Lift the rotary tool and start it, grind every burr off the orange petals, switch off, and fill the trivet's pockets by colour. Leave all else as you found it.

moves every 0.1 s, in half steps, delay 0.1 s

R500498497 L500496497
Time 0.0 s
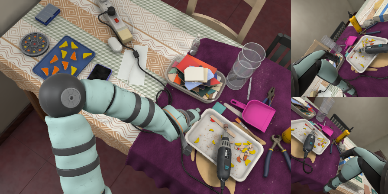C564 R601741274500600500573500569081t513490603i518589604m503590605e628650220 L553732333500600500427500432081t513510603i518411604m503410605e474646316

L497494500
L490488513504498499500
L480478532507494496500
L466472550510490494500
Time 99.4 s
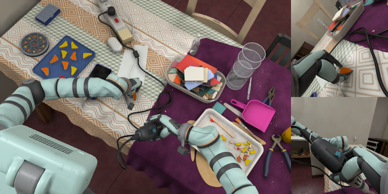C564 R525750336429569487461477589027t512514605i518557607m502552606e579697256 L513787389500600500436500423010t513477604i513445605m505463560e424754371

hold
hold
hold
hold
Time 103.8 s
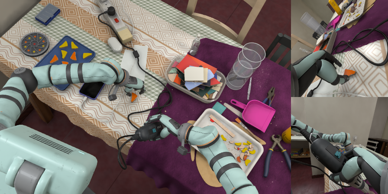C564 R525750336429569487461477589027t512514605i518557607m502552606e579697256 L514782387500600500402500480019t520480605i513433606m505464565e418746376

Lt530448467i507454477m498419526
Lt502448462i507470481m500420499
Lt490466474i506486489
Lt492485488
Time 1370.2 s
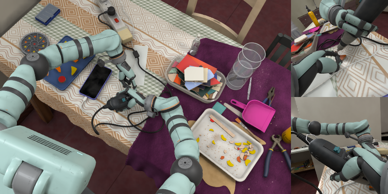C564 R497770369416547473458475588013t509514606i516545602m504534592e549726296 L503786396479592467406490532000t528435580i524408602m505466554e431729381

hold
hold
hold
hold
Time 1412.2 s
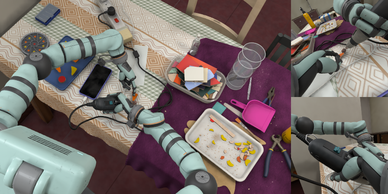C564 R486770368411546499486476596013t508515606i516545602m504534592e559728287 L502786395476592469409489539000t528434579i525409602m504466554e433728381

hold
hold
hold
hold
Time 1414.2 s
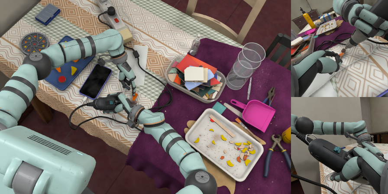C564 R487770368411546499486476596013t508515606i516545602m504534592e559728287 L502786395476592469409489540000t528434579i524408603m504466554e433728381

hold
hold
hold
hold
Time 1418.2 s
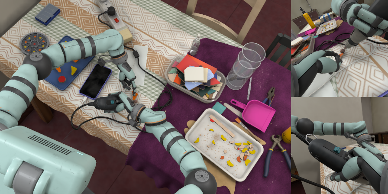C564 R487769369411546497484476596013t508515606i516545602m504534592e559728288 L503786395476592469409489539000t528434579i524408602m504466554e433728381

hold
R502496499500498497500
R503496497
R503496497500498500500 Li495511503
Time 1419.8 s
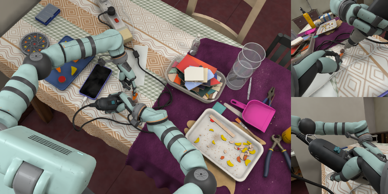C564 R488769368411546493480476595013t509515606i516545602m504534592e558726289 L503786395476592469409489539000t528434579i524408602m504466554e433728381

hold
R502496499500498500500
hold
R502496499499498498500
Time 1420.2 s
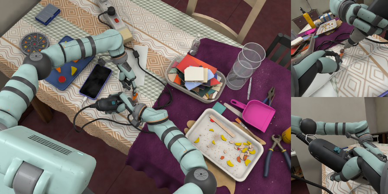C564 R488769368411546492479475595013t509515606i516545602m504534592e558726289 L503786395476592469409489539000t528434579i524408602m504466554e433728381

hold
R502498499500498500500
R503498497
R503496497502498499500
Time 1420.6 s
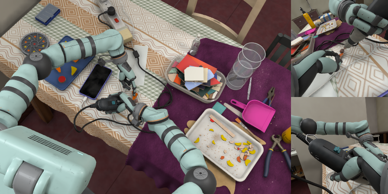C564 R488769367412546491478476594013t509515606i516545602m504534592e558726289 L502786395476592469409489539000t528434579i524408602m504466554e433728381

hold
R502496499499498498500
hold
R502496499500498500500
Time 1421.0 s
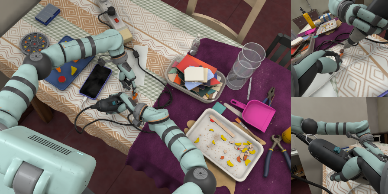C564 R489769367412546490477476594013t508515606i516545602m504534592e558725289 L502786395476592469409489539000t528434579i524408602m504466554e433728381

hold
R502498499
hold
R502496499500498500500
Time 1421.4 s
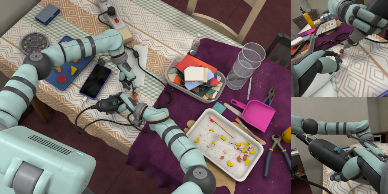C564 R489769367412546490476475594013t509515606i516545602m504534592e558726289 L502786395476592469409489539000t528434579i524408602m504466554e433728381

hold
hold
R502496499499498498500
Li494510503
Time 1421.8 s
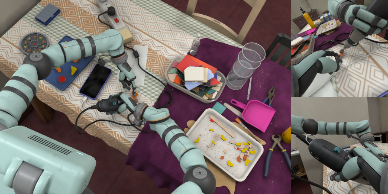C564 R489769367412546489475475594013t509515606i516545602m504534592e558726290 L502786395476592469409489539000t528434579i524408602m504466554e433728381

hold
hold
hold
R500496497502498499500
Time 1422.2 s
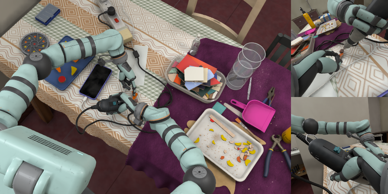C564 R489769367412546488475476594013t509515606i516545602m504534592e557725290 L502786395476592469409489539000t528434579i524408602m504466554e433728381

hold
R502496499
hold
hold
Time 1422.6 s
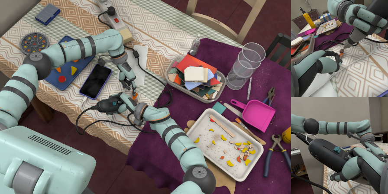C564 R489769367412546488474476593013t509515606i516545602m504534592e558725290 L502786395476592469409489539000t528434579i524408602m504466554e433728381

hold
R502496499
R502496499500498500500
hold
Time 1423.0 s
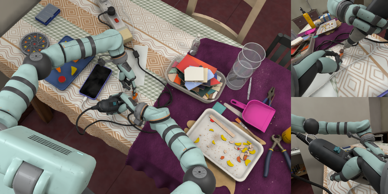C564 R489769366412546487474476593013t509515606i516545602m504534592e557725290 L502786395476592469409489539000t528434579i524408602m504466554e433728381

hold
hold
hold
hold
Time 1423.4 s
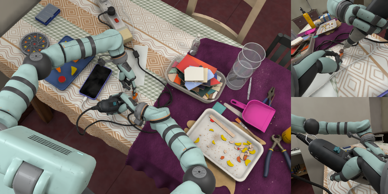C564 R489769366412546487473476593013t509515606i516545602m504534592e557725290 L502786395476592469409489539000t528434579i524408602m504466554e433728381

R502496499
R502496499500498500500 Li493511503
hold
hold
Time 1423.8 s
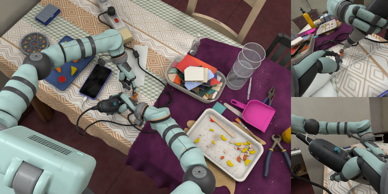C564 R489769366412546486473475593013t509515606i516545602m504534592e557725290 L502786395476592469409489539000t528434579i524408602m504466554e433728381

hold
R502496499
R502496499500498500500
R503496500
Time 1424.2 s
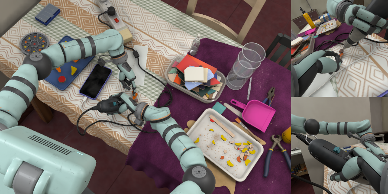C564 R489769366412546486473475593013t509515606i516545602m504534592e557725290 L502786395476592469409489540000t528434579i524408602m504466554e433728381

hold
R502496499500498500500
hold
hold
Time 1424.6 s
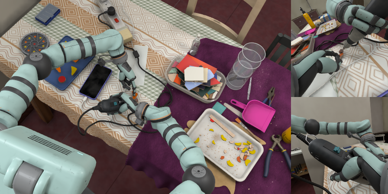C564 R490769366412546485472475593013t509515606i516545602m504534592e557725290 L502786395476592469409489540000t528434579i524408602m504466554e433728381

hold
hold
R502498499500498497500
hold
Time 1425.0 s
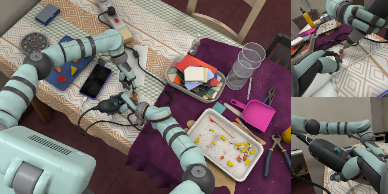C564 R490769366412546485471475593013t509515606i516545602m504534592e557725290 L502786395476592469409489540000t528434579i524408602m504466554e433728381

R502496499500498500500
hold
hold
hold
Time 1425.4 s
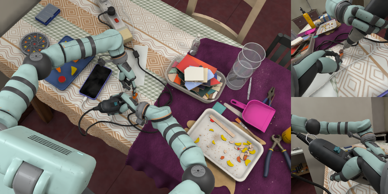C564 R490769366413546484470476592013t509515606i516545602m504534592e557725291 L502786395476592469409489540000t528434579i524408602m504466554e433728381

hold
R502496499500498500500
hold
hold
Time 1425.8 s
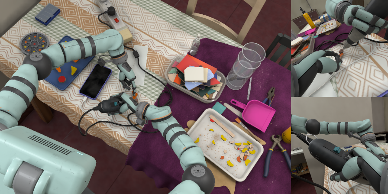C564 R490769366413546484470476592013t509515606i516545602m504534592e557725291 L502786395476592469409489540000t528434579i524408602m504466554e433728381

hold
hold
hold
R502496499502498499500
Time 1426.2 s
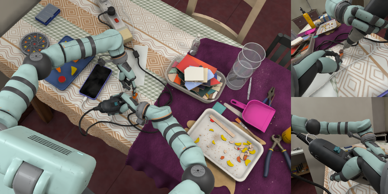C564 R490769366413546484470476592013t509515606i516545602m504534592e557725291 L502786395476592469409489540000t528434579i524408602m504466554e433728381

hold
R502496499500498500500
hold
hold
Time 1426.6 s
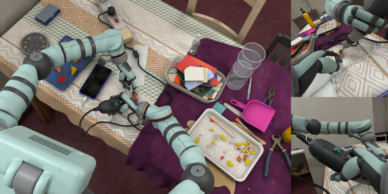C564 R490769366413546483469475592013t509515606i516545602m504534592e556725291 L502786395476592469409489540000t528434579i524408602m504466554e433728381

hold
hold
R502496499500498500500 Li494510503
hold
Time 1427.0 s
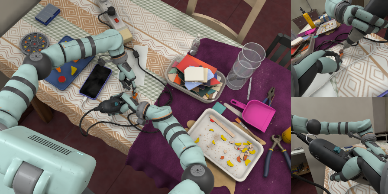C564 R490769366413546483469475592013t509515606i516545602m504534592e556725291 L502786395476592469409489540000t528434579i524408602m504466554e433728381

hold
hold
hold
R502496499502498499500
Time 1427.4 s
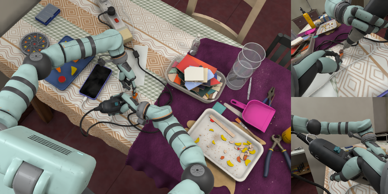C564 R490769366413546482468476592013t509515606i516545602m504534592e556725291 L502786395476592469409489539000t528434579i524408602m504466554e433728381

hold
hold
R502496499499498498500
hold
